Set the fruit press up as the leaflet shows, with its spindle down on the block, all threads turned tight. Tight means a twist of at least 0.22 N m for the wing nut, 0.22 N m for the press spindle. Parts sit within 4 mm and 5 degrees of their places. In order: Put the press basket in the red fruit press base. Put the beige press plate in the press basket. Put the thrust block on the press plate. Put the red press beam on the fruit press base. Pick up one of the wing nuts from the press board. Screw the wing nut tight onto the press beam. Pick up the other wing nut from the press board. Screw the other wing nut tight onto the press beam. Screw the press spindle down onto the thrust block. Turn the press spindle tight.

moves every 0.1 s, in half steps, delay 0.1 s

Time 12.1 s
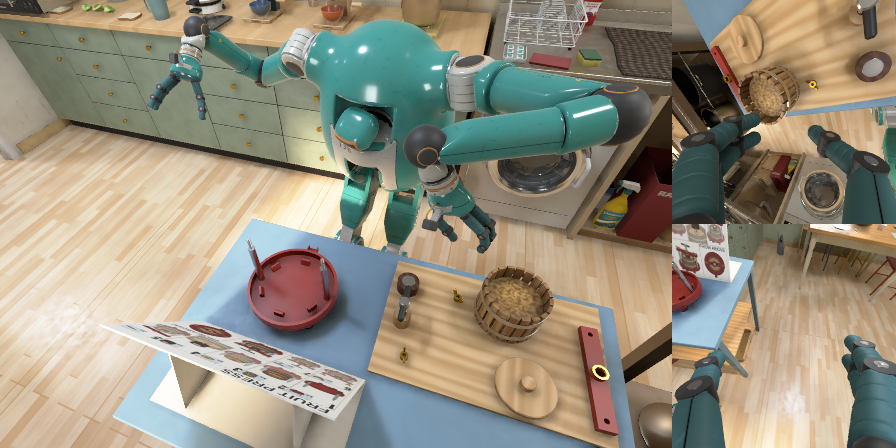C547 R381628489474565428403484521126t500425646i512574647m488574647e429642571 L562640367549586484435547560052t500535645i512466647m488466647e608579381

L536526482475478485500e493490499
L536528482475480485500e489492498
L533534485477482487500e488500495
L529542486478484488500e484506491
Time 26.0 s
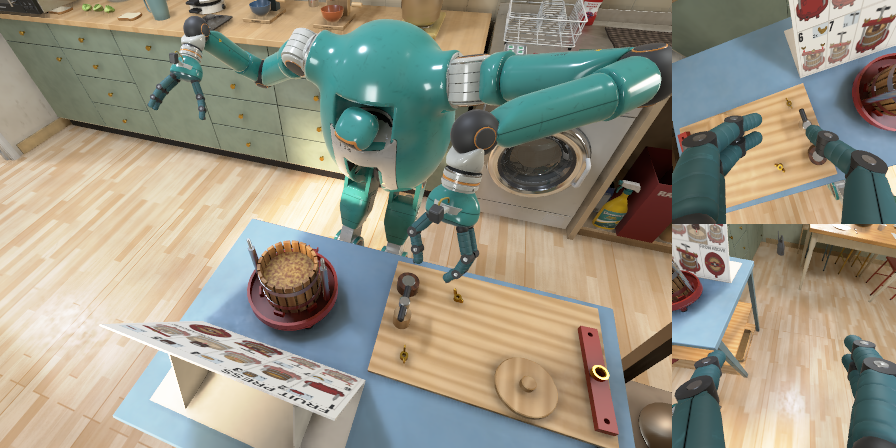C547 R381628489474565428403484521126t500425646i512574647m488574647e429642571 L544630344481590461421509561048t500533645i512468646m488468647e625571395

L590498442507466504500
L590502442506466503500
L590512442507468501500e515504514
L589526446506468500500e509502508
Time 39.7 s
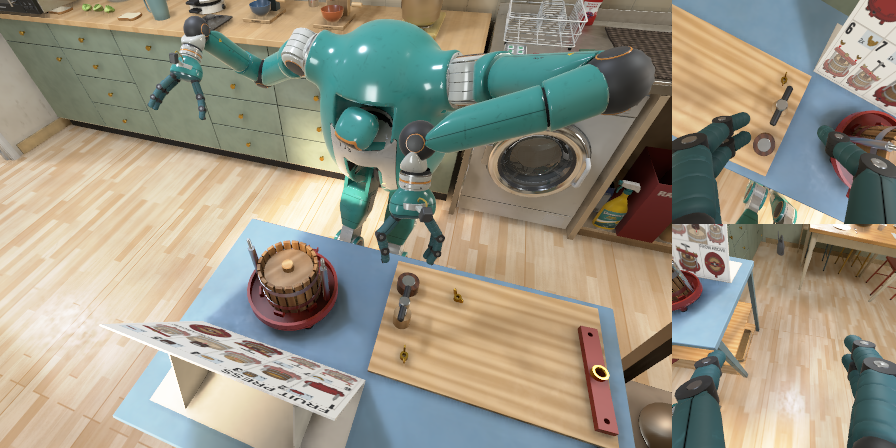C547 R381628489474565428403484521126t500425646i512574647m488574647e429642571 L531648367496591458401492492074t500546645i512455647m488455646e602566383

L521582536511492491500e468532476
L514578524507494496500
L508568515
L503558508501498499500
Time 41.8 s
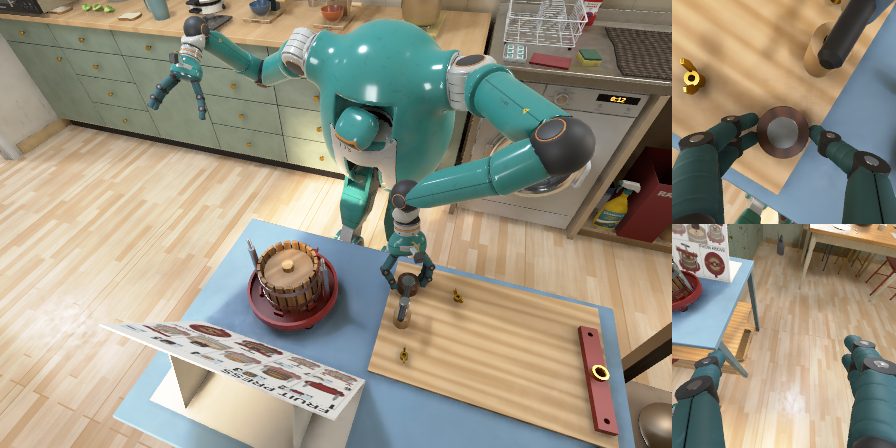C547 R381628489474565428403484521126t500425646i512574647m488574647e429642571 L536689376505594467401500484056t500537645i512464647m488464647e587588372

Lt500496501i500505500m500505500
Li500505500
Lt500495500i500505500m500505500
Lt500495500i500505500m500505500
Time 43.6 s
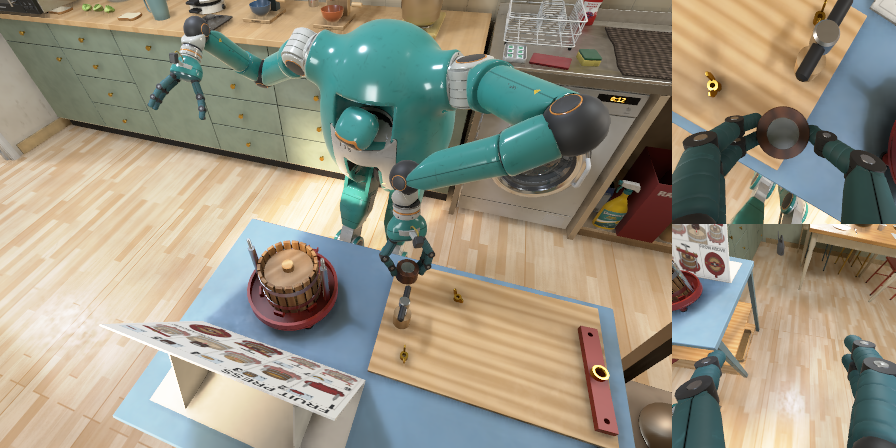C547 R381628489474565428403484521126t500425646i512574647m488574647e429642571 L532672379504594467401500489046t500531645i512469646m488469646e589576375

L445430542503524500500
L435440549503528500500
L427454552504530498500
L421464549504532498500e428474507
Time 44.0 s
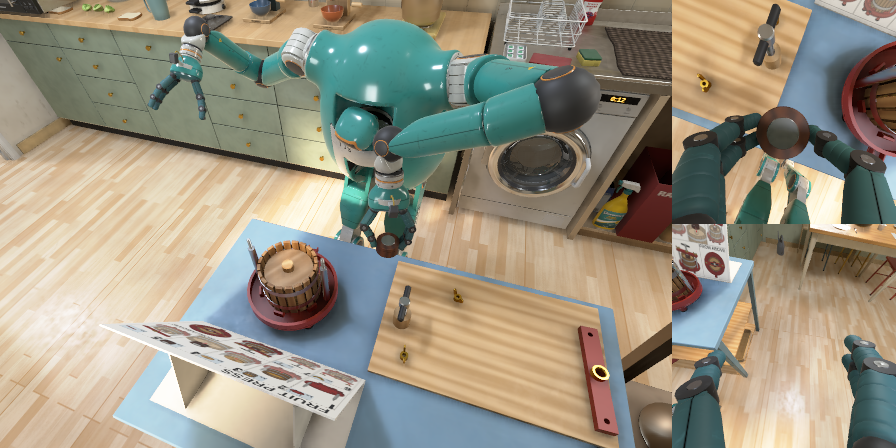C547 R381628489474565428403484521126t500425646i512574647m488574647e429642571 L520659388498595469400500506046t500531645i512469646m488469646e582570376

L418470541503534500500e432478508
L418472530501534501500e439484509
L418476514501534501500e449494507
L419480499501534501500e459498506
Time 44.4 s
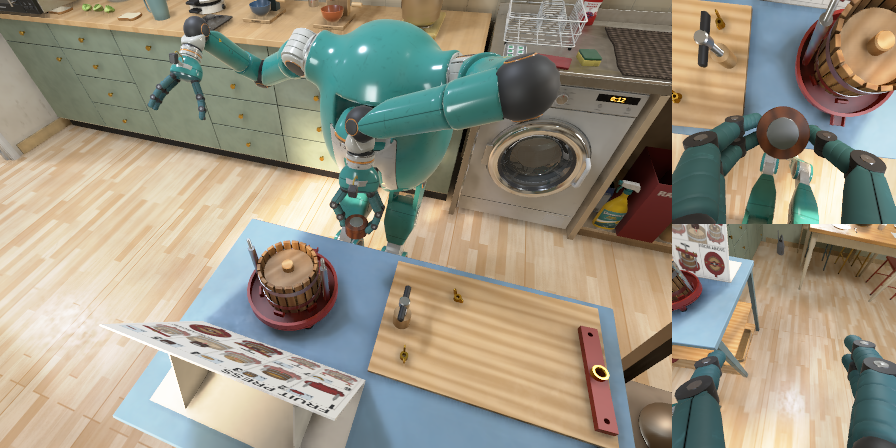C547 R381628489474565428403484521126t500425646i512574647m488574647e429642571 L503653396492595472405501531046t500531645i512469646m488469646e567565378

L417484480500536503500e469502504
L418490467500536503500e472512501
L419492455499534504500e477516498
L425498446497532503500e477522495
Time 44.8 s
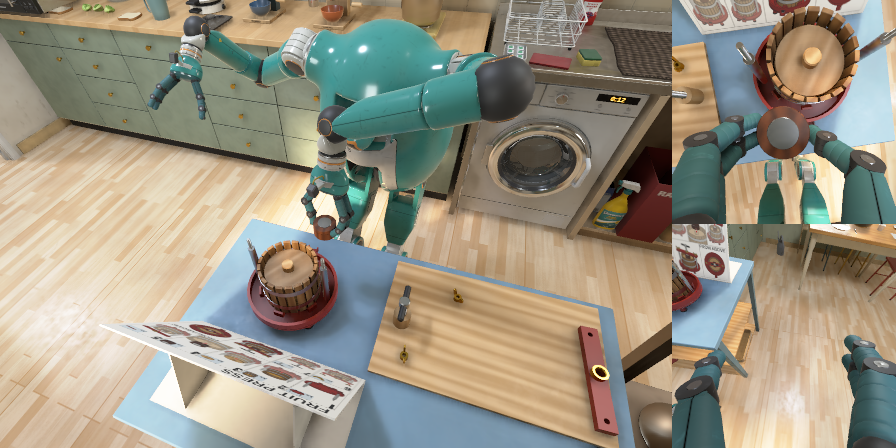C547 R381628489474565428403484521126t500425646i512574647m488574647e429642571 L484649391483595475416500555046t500531645i512469646m488469646e559566379

L432502444497530503500e477524495
L440502450497528503500
L449508458497524503500
L458510466497518503500
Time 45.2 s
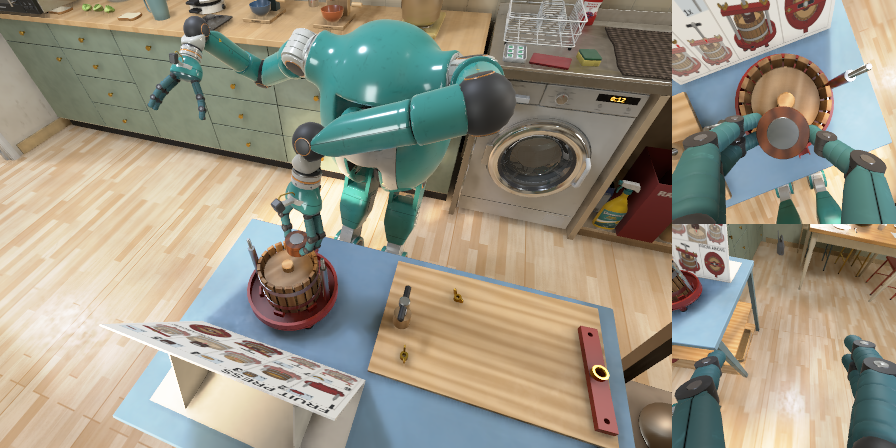C547 R381628489474565428403484521126t500425646i512574647m488574647e429642571 L470650380477595478430500572046t500531645i512469646m488469646e553571378

L471516478497512503500
L483518486497508503500
L493514493
hold
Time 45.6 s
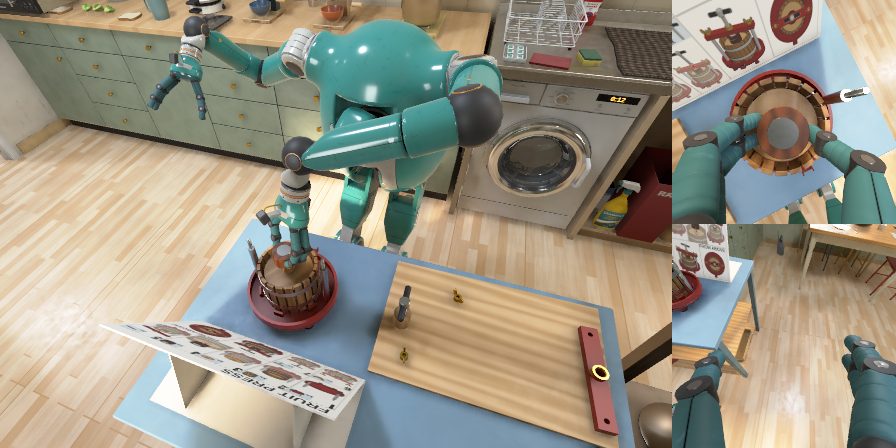C547 R381628489474565428403484521126t500425646i512574647m488574647e429642571 L464653375474594478437500577046t500531645i512469646m488469646e550576378

hold
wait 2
L503510500
L506522500
L506530500
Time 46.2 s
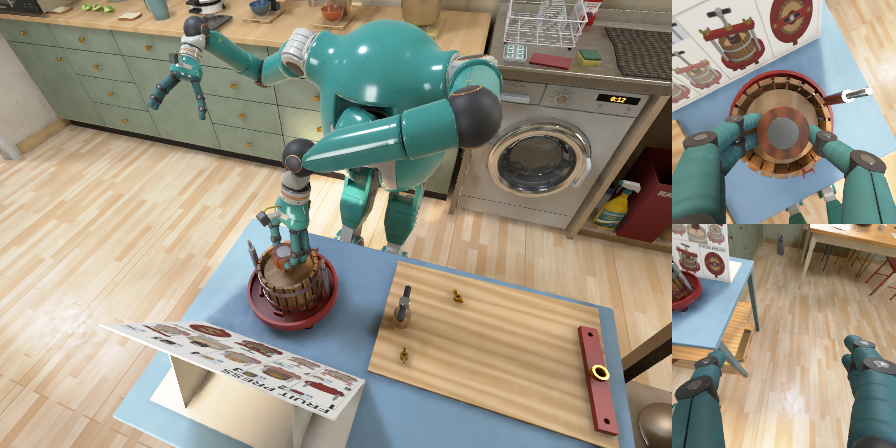C547 R381628489474565428403484521126t500425646i512574647m488574647e429642571 L464654375474594478437500577046t500531645i512469646m488469646e550576378

L501528501
L500524500
L500518500
L500510500
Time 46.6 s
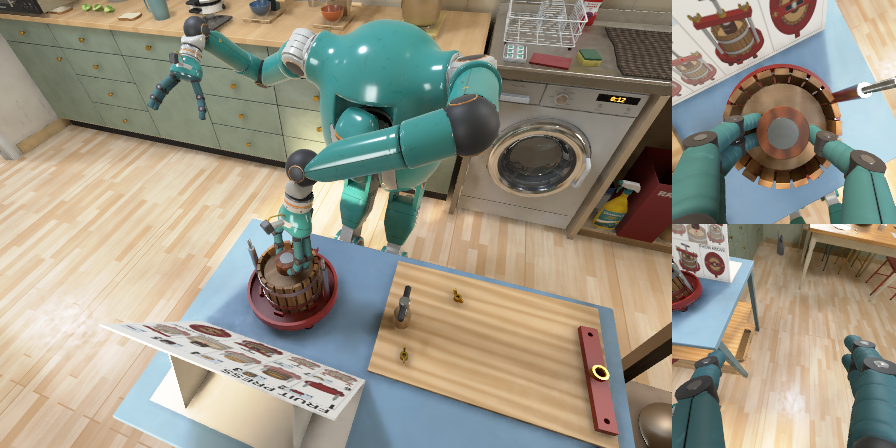C547 R381628489474565428403484521126t500425646i512574647m488574647e429642571 L465661375474594478437500577046t500531645i512469646m488469646e549580377

hold
hold
Lt500486497i500512498m500512498
L501500501t500495499i500504499m500504499
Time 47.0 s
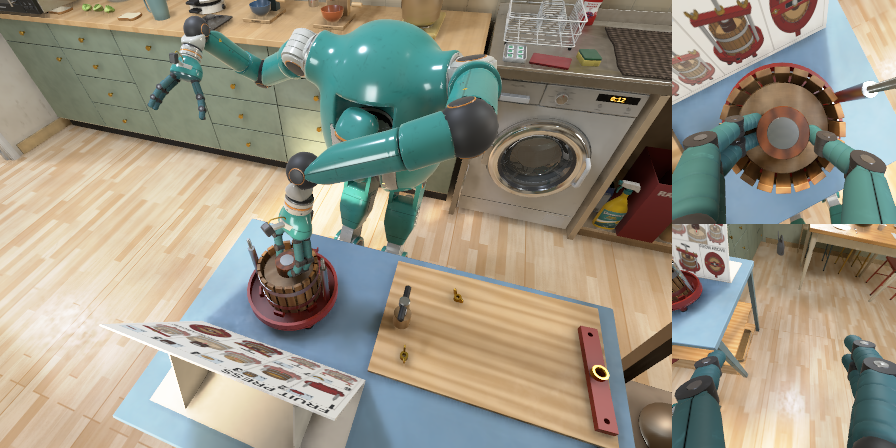C547 R381628489474565428403484521126t500425646i512574647m488574647e429642571 L465661375474594478437500577046t500532645i512469646m488469646e549580377

Lt500501500i500499500m500499500
Lt500502500i500498500m500498500
Lt500503500i500497500m500497500
hold
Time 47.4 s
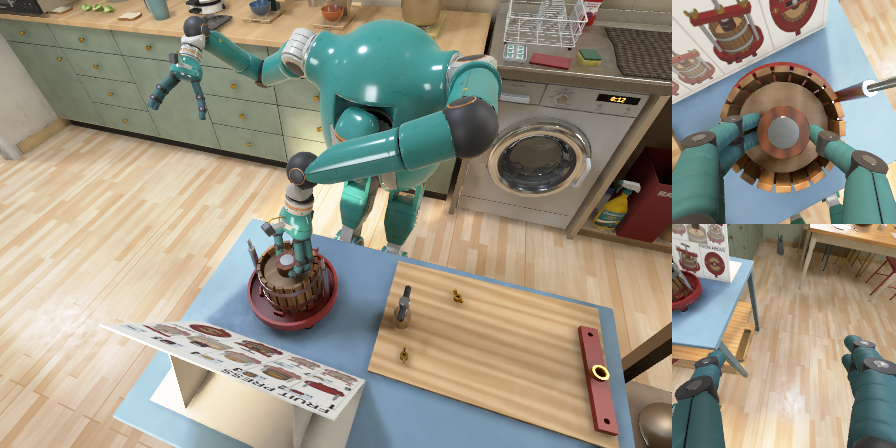C547 R381628489474565428403484521126t500425646i512574647m488574647e429642571 L465662375474594478437500577051t500535645i512466647m488467646e549580377

L499496499
L499478499
L501458499
L507446493
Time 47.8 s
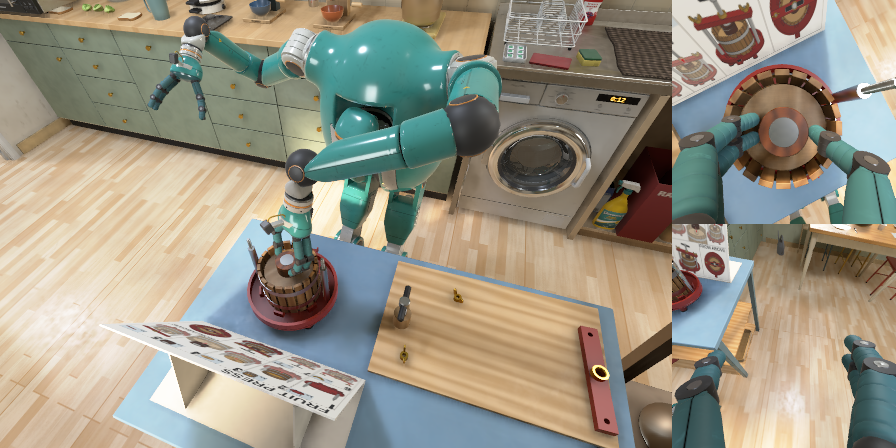C547 R381628489474565428403484521126t500425646i512574647m488574647e429642571 L465658375474594478437500577054t500536645i512465646m488465646e549579377

L512442481497498500500e521462506
L528444461490494502500
L542450443485492502500
L554468430482490502500
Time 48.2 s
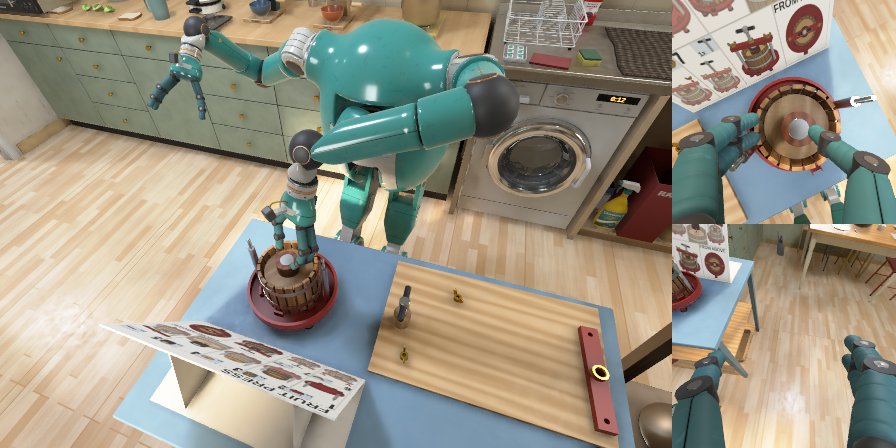C547 R381628489474565428403484521126t500425646i512574647m488574647e429642571 L469646369473592473434503575054t500536645i512465646m488465646e555572378

L560476422480490504500
L564484417480488504500
L565490416477488504500
L564496417477490504500e554498498
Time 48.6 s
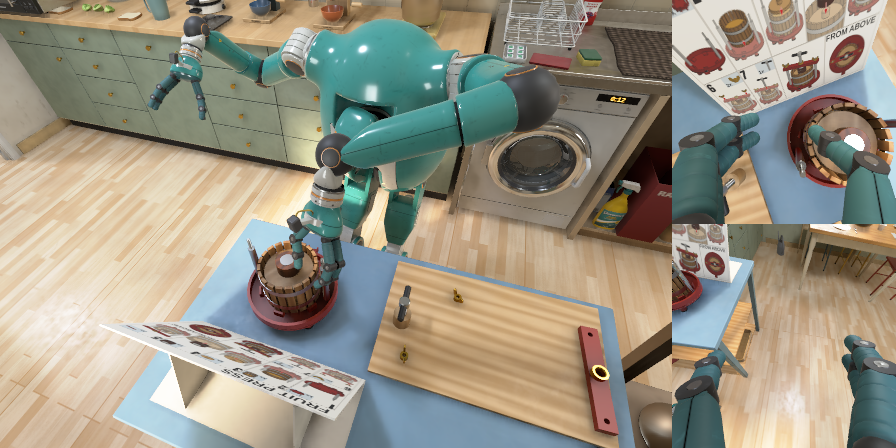C547 R381628489474565428403484521126t500425646i512574647m488574647e429642571 L484641349474586455427514568054t500536645i512465646m488465646e571569376

L564498417479490505500e552500500
L564500417479490505500
L565504419479490505500
L569504420480490506500
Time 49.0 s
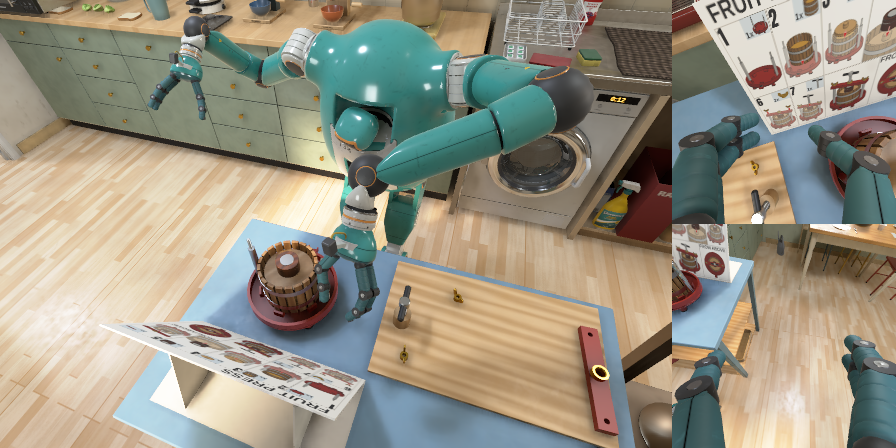C547 R381628489474565428403484521126t500425646i512574647m488574647e429642571 L499641330475576440422521559054t500536645i512465646m488465646e582571376

L574504424483490506500
L577504429486490506500e554512507
L581502434489490506500e556508511
L587502442493490504500e558510514
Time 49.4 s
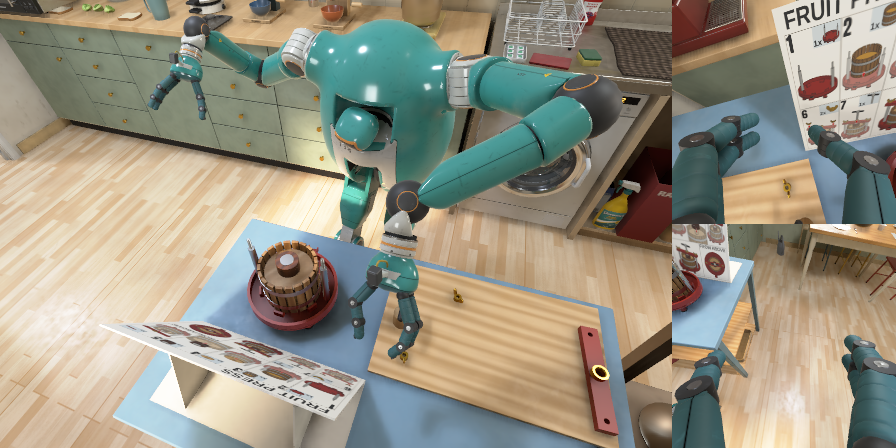C547 R381628489474565428403484521126t500425646i512574647m488574647e429642571 L516641314477568431417523551054t500536645i512465646m488465646e595574377

L592502449497490503500e560508518
L598500457502492504500e562506522
L599500464506492503500e560500526
L602500472511492502500e558498529
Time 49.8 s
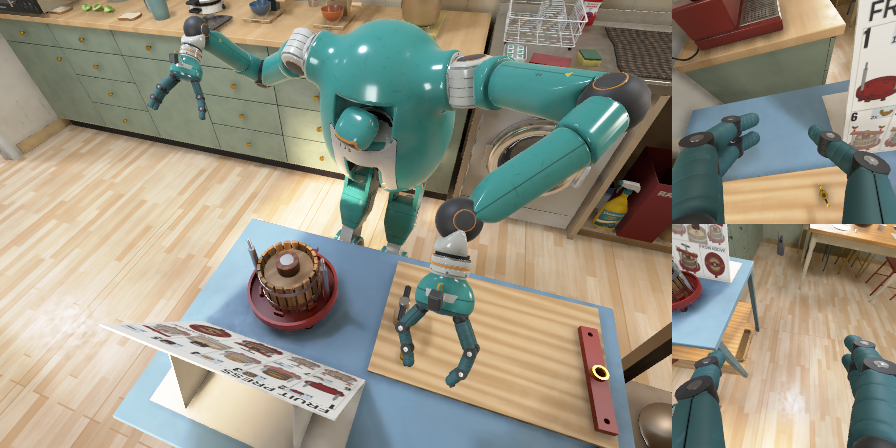C547 R381628489474565428403484521126t500425646i512574647m488574647e429642571 L534642305479568430414521546054t500536645i512465646m488465646e605575381

L604494479514490502500e555494532
L606498492518490501500
L606498498523492499500
L606496506524492498500
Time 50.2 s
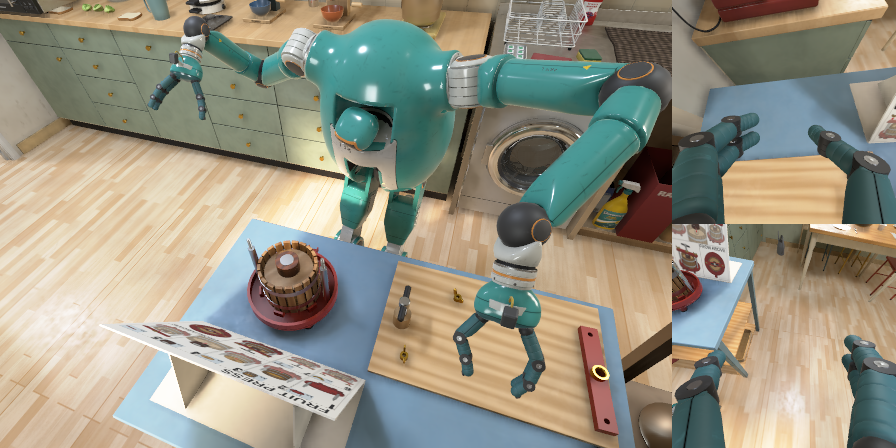C547 R381628489474565428403484521126t500425646i512574647m488574647e429642571 L560641302483577439410513542054t500536645i512465646m488465646e620574389

L605496511528492496500
L604496518531492496500
L603498522531492496500
L603504522532492495500
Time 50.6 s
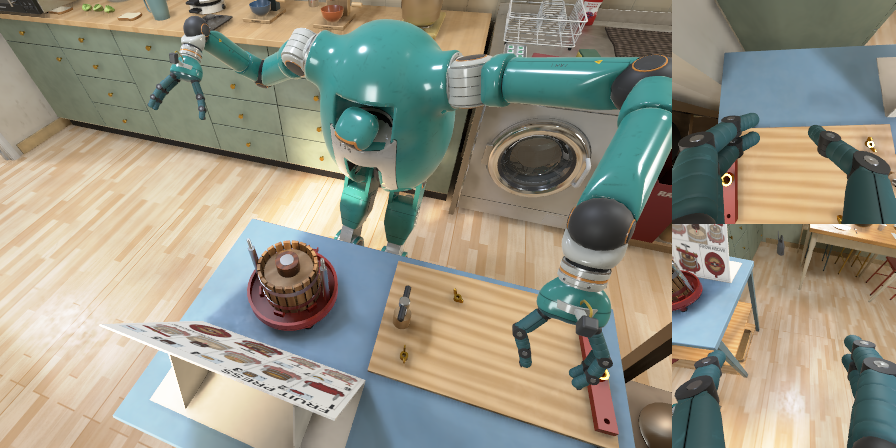C547 R381628489474565428403484521126t500425646i512574647m488574647e429642571 L583641306488589456408507538054t500536645i512465646m488465646e627575395

L603510522532492495500
L600518522531492493500
L597526522531492493500
L593540521528492493500
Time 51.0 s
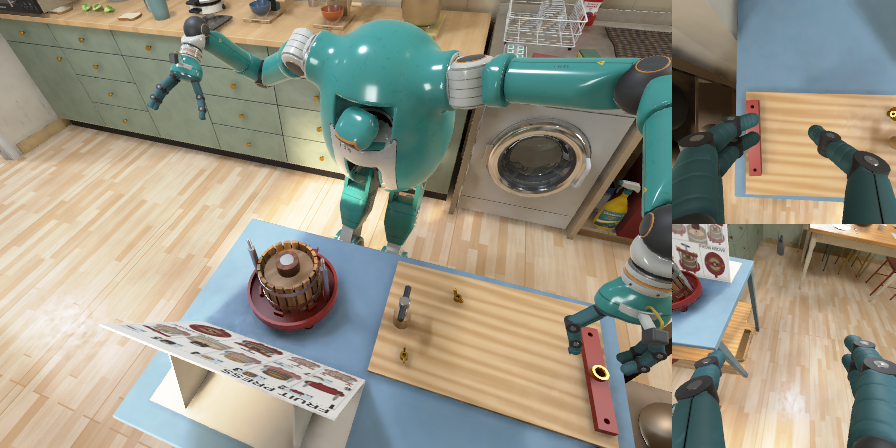C547 R381628489474565428403484521126t500425646i512574647m488574647e429642571 L603644311493597475406502535054t500536645i512465646m488465646e629576396

L588554520527492495500e484514479
L577568517522494494500e478516471
L564576513520494494500
L547580511514496494500
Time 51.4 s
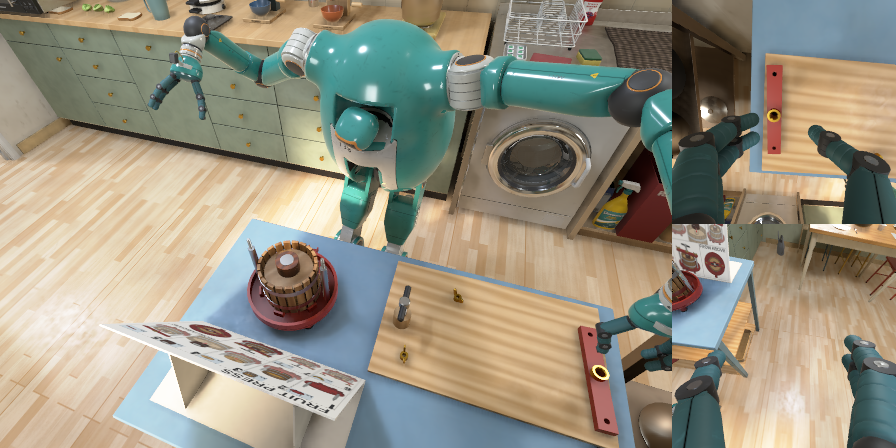C547 R381628489474565428403484521126t500425646i512574647m488574647e429642571 L621657315497600493405500530054t500536645i512465646m488465646e626579392

L531578507508498497500
L519570506504498498500
L510560504
L504546501501500499500
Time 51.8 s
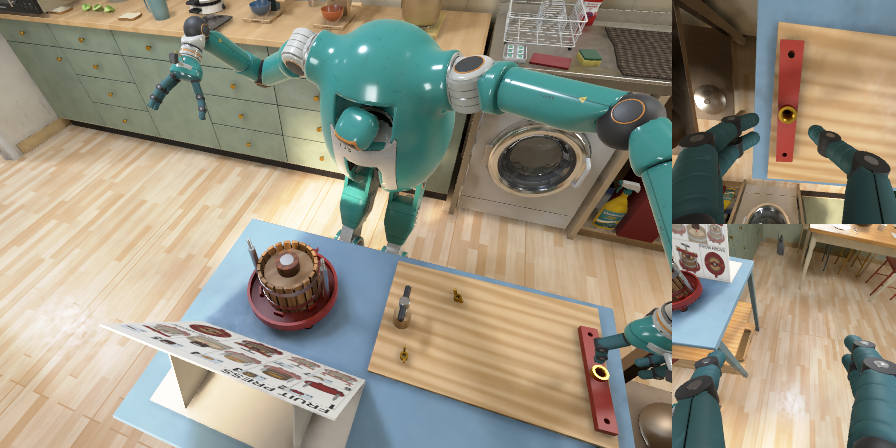C547 R381628489474565428403484521126t500425646i512574647m488574647e429642571 L627673317499600500404499528054t500536645i512465646m488465646e622587387

L503534500
L500520500
hold
hold
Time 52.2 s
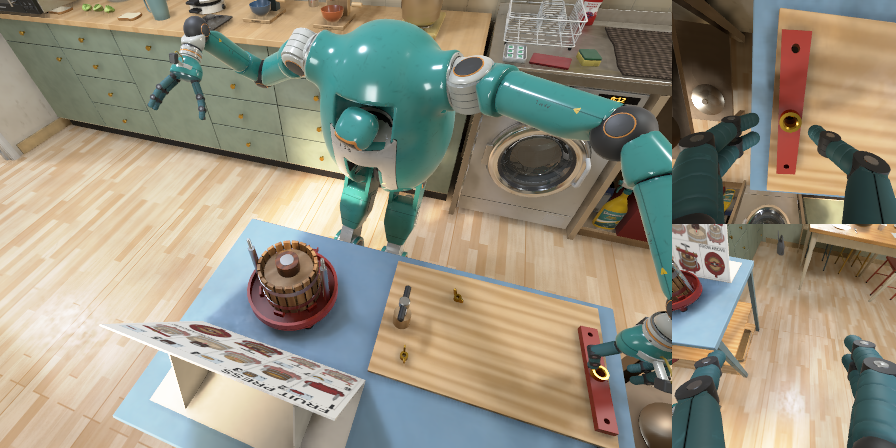C547 R381628489474565428403484521126t500425646i512574647m488574647e429642571 L627679317500600501404500528054t500536645i512465646m488465646e620592385

hold
hold
L493514504t500495500i500505500m500505500
L486530509
L489540509i500505500m500505500
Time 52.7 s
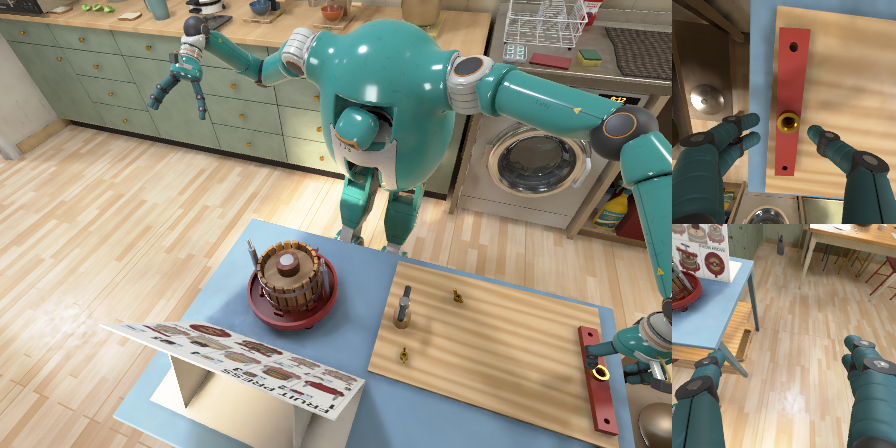C547 R381628489474565428403484521126t500425646i512574647m488574647e429642571 L626682318500600500404500528048t500532645i512468647m488468646e620592385

L496540504t500497500
L500534500t500491498i500507499m500507499
L501524499t500497500i500503500m500502500
L500512500t500502500i500499500m500499500
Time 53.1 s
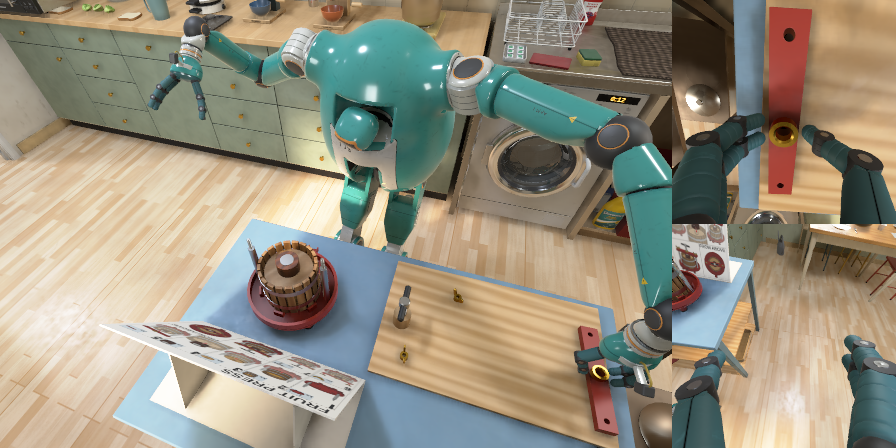C547 R381628489474565428403484521126t500425646i512574647m488574647e429642571 L626689319500600501404500528037t500527644i512473646m488473646e619596384

Lt500504501
Li500498500
hold
Lt500496500i500504500m500503500
Lt500495500m500509500
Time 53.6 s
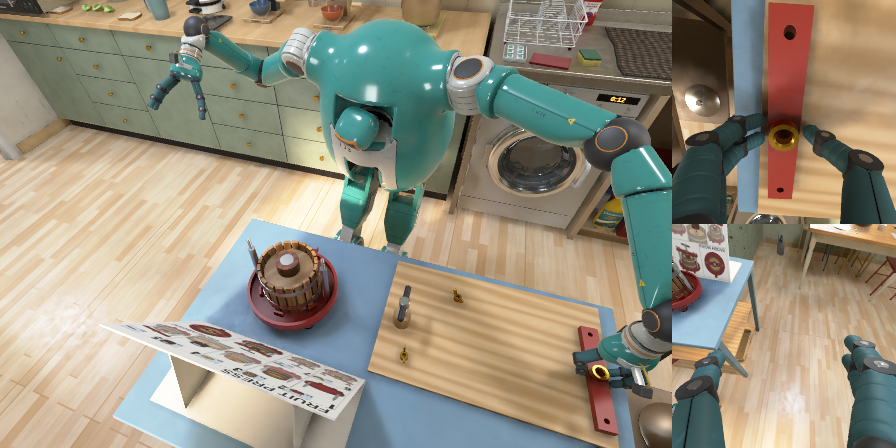C547 R381628489474565428403484521126t500425646i512574647m488574647e429642571 L626690319500600500404500528041t500529645i512472646m488472646e619596384

Lt500495500i500504500m500506500
Lt500495500i500504500m500504500
Lt500498500i500504500m500499500
Lt500501500i500504500
Lt500494498i500504499m500505499
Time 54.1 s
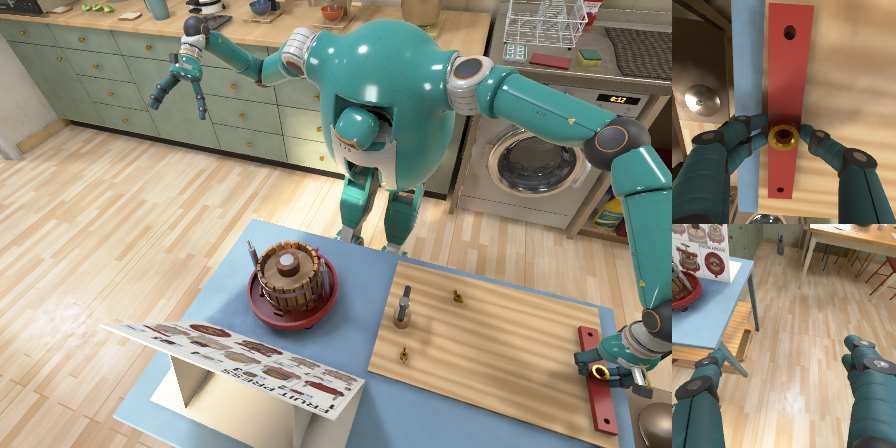C547 R381628489474565428403484521126t500425646i512574647m488574647e429642571 L626690319500600500404500528033t500525646i512476647m488475647e619596384

Lt500482494i500512496m500514496
Lt500473488i500519493m500521493
Lt500472487i500521492m500521492
Lt500473488
Lt500474489m500521493
Li500520493
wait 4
L500498500t500475489m500520493
hold
hold
L500476500
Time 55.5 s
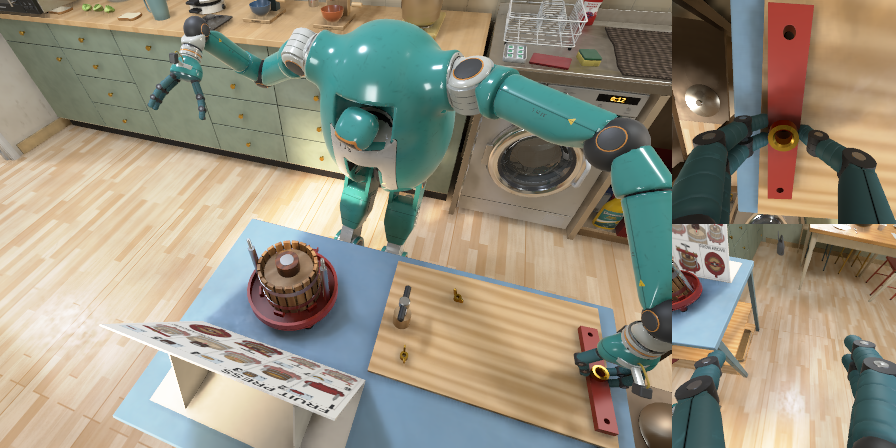C547 R381628489474565428403484521126t500425646i512574647m488574647e429642571 L625690319500600500404500528028t500522645i512477646m488477646e619596384

L499454499
L494428500499498501500
L486410506500496500500e518444522
L473400511500492500500e519440526
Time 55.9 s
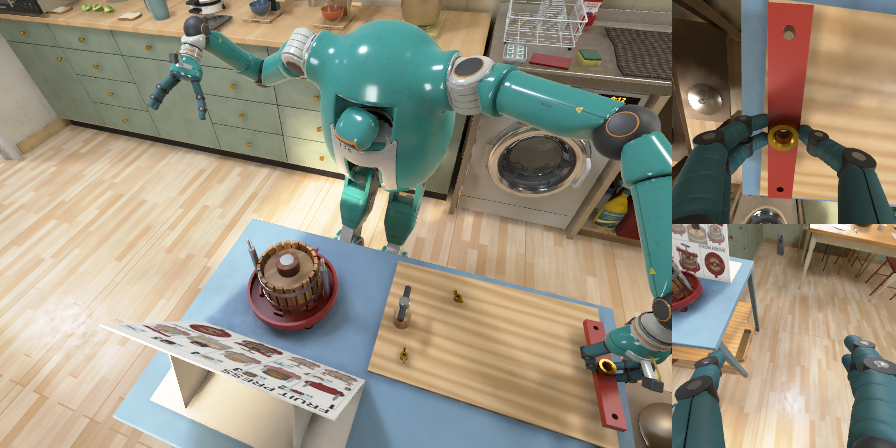C547 R381628489474565428403484521126t500425646i512574647m488574647e429642571 L624677319500600500404500527028t500522645i512477646m488477646e622588387

L458402516500488500500
L446408520500484500500
L432420526500482500500
L422430531500480500500
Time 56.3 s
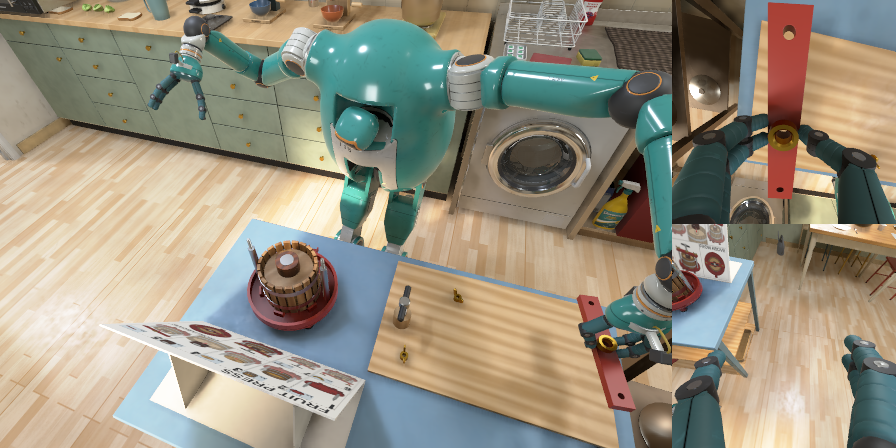C547 R381628489474565428403484521126t500425646i512574647m488574647e429642571 L613658324500600500401500516028t500522645i512477646m488477646e627578394

L413442534500478500500
L408452537500476500500
L404460539500474500500
L404468539501474501500
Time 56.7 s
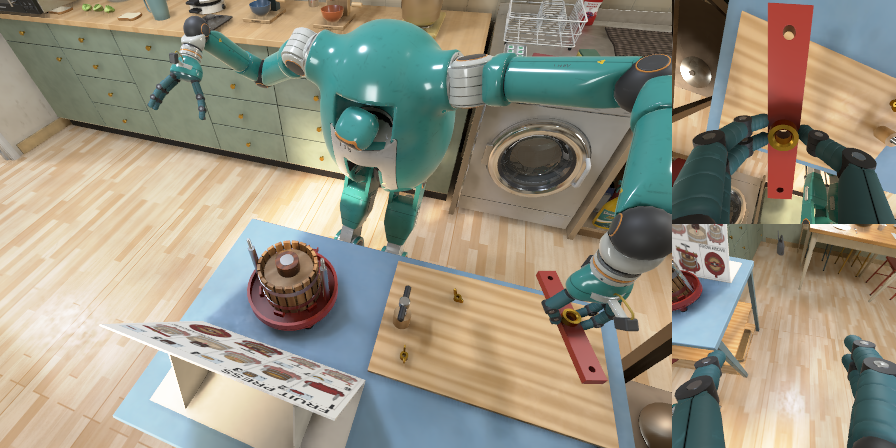C547 R381628489474565428403484521126t500425646i512574647m488574647e429642571 L593648332500600499400500498028t500522645i512477646m488477646e628575396

L401474539501474501500e478484488
L399478540500472500500t500476490e471478484
L401476539500472500500e467480480
L402476540501474501500e462480479
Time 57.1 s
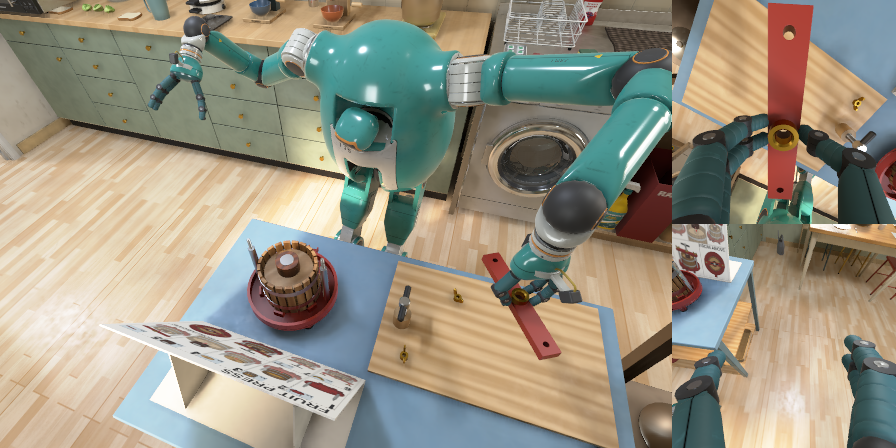C547 R381628489474565428403484521126t500425646i512574647m488574647e429642571 L575644339500600499402500480028t500522645i512477646m488477646e624572394

L401482542501474501500e458480477
L402484540500472500500e448480473
L401482539500472500500e442478474
L401484542500472500500e438478475
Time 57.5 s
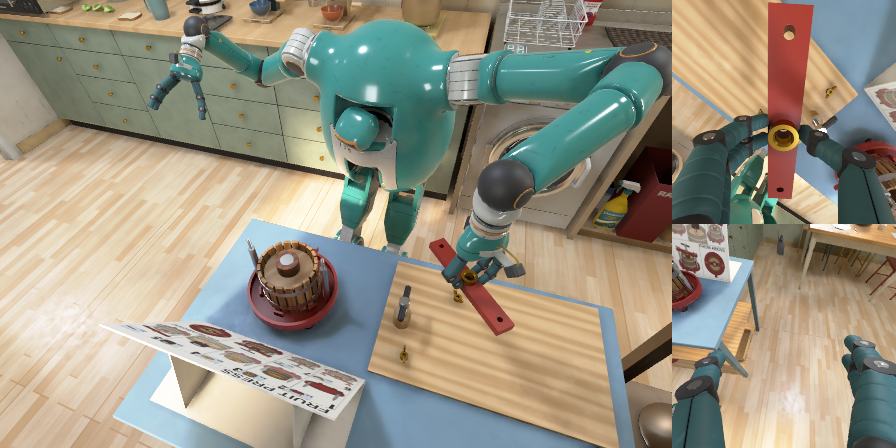C547 R381628489474565428403484521126t500425646i512574647m488574647e429642571 L550641349500600500409500459028t500522645i512477646m488477646e612567388

L402484540500474500500e434478477
L402484540500474500500e429478480
L401484539499472501500e423478483
L401488542500472500500e420480486
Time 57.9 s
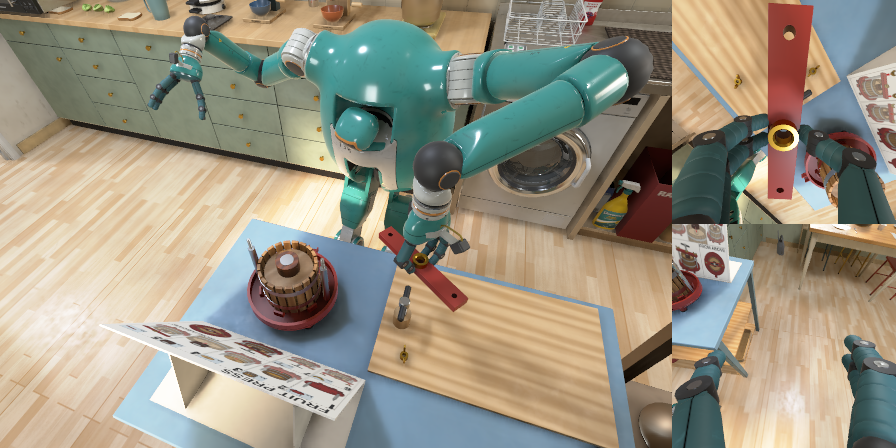C547 R381628489474565428403484521126t500425646i512574647m488574647e429642571 L528639357500600500419500441028t500522645i512477646m488477646e596562383

L402490540500472500500e415482489
L399490540499474501500e412482495
L401492539499474501500e409488497
L399492540500472500500e410490503
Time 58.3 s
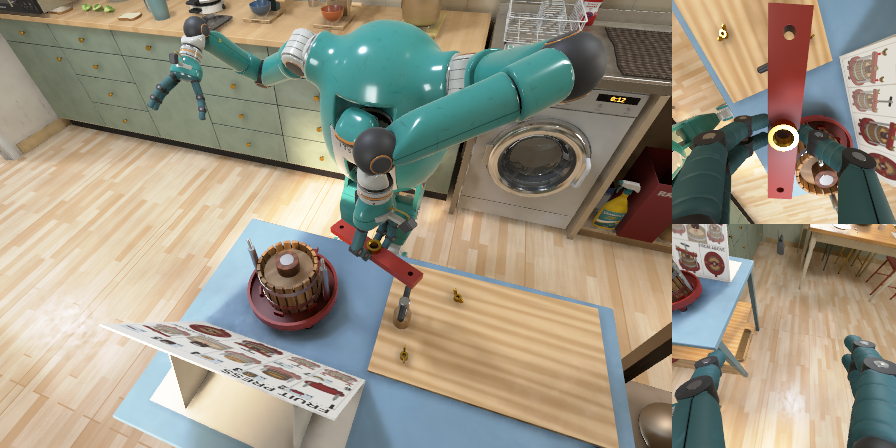C547 R381628489474565428403484521126t500425646i512574647m488574647e429642571 L509638365500600500431500428028t500522645i512477646m488477646e582559381

L402496540500472500500e405494507
L402496540499474501500e408496513
L405496537499474501500e410500517
L413496534500476500500e417502521
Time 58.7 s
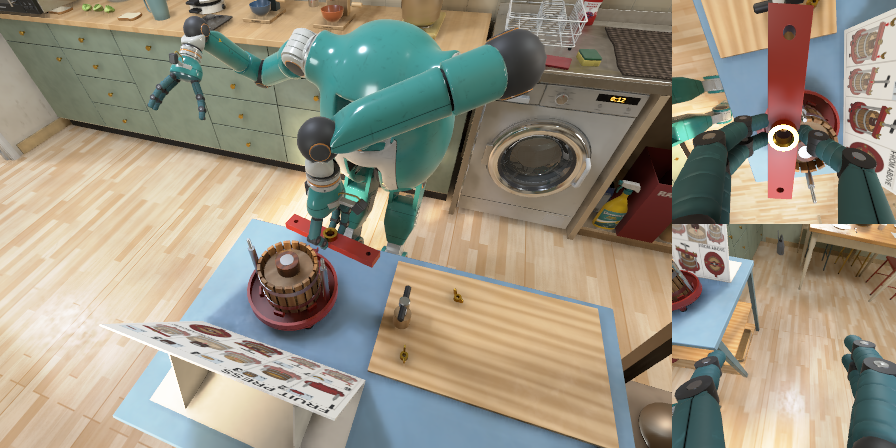C547 R381628489474565428403484521126t500425646i512574647m488574647e429642571 L485638375500600500449500414028t500522645i512477646m488477646e556558384

L423500532500480500500e426506521
L436504528499482501500e438508519
L447506522499486501500e448510517
L462506514500490503500e464508513
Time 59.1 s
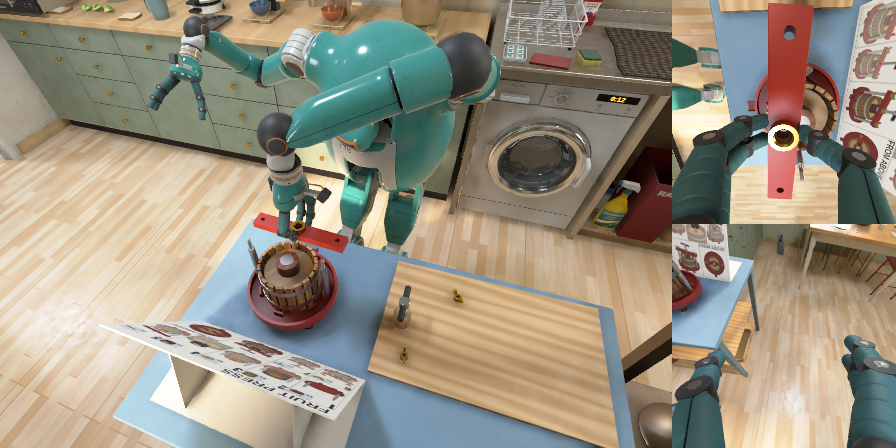C547 R381628489474565428403484521126t500425646i512574647m488574647e429642571 L472639380501600500461500408028t500522645i512477646m488477646e544560387

L476512511501494501500
L490508505500496500500
L496498502
hold
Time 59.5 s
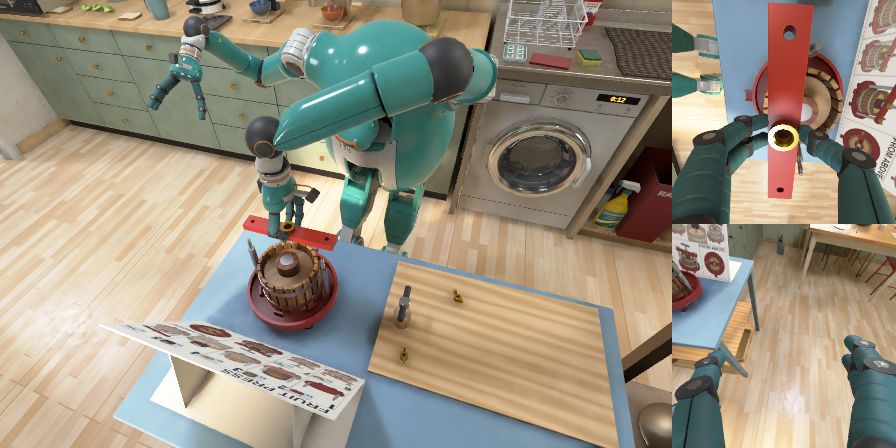C547 R381628489474565428403484521126t500425646i512574647m488574647e429642571 L467641382500600500465500406028t500522645i512477646m488477646e538562389

L501496501
hold
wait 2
L494496486501500501500
L489498471
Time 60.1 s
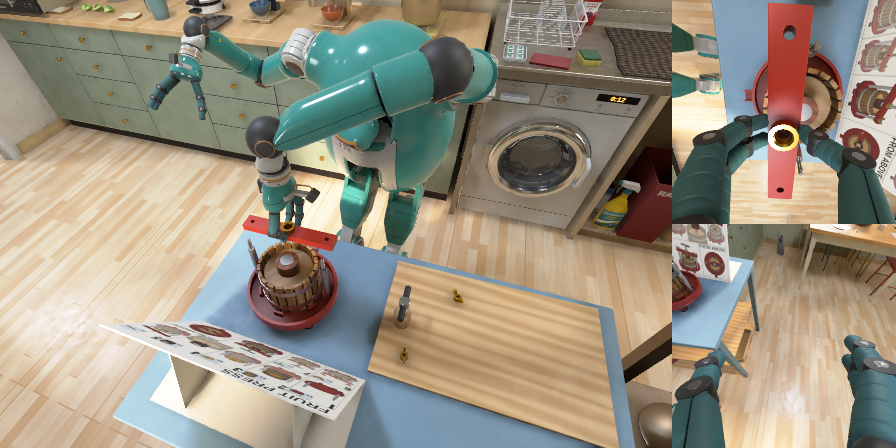C547 R381628489474565428403484521126t500425646i512574647m488574647e429642571 L467642382500600500465500406028t500522645i512477646m488477646e538562389

L488502466501500501500
L489504471501500501500
L492512482
L497522494
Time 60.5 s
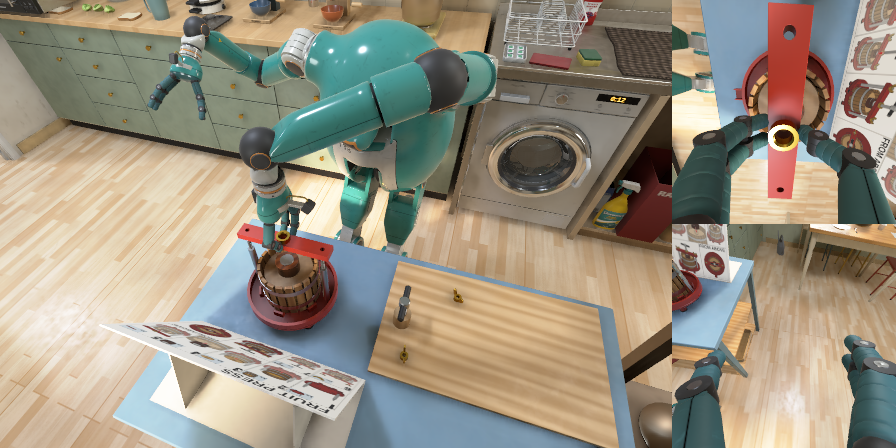C547 R381628489474565428403484521126t500425646i512574647m488574647e429642571 L464643375499600502465501406028t500522645i512477646m488477646e536567387

L500530500
L501534501
L500528500
L500520500
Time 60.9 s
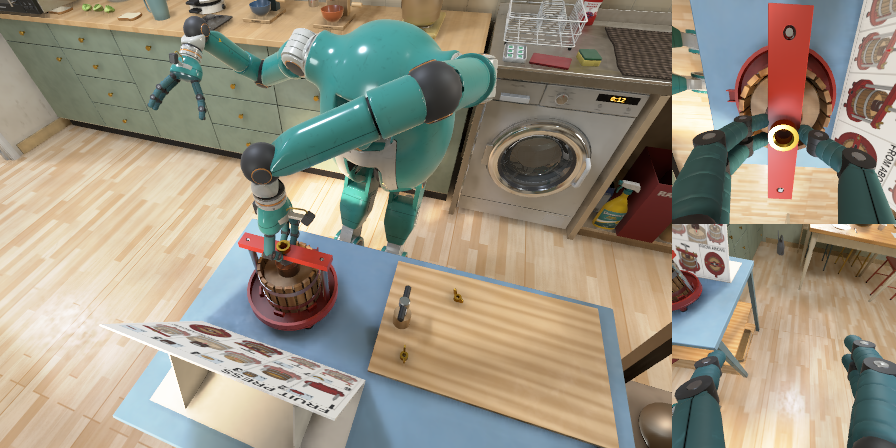C547 R381628489474565428403484521126t500425646i512574647m488574647e429642571 L464651375499600502465501406028t500522645i512477646m488477646e535571386

L501508501
hold
hold
hold
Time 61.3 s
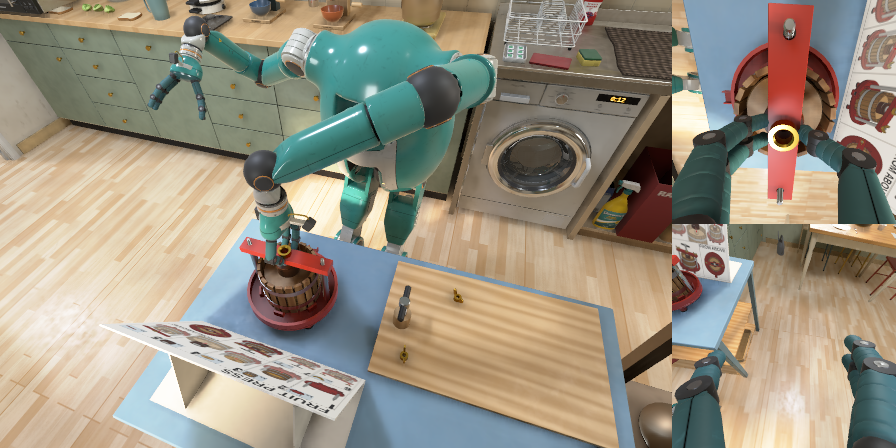C547 R381628489474565428403484521126t500425646i512574647m488574647e429642571 L464653375499600501465501406028t500522645i512477646m488477646e535571386

L501504501t500488496i500510497m500510497
L501506501t500501500i500501500m500501500
Lt500502500i500499500m500499500
Lt500502500i500497500m500497500
Lt500501500i500497500m500497500
hold
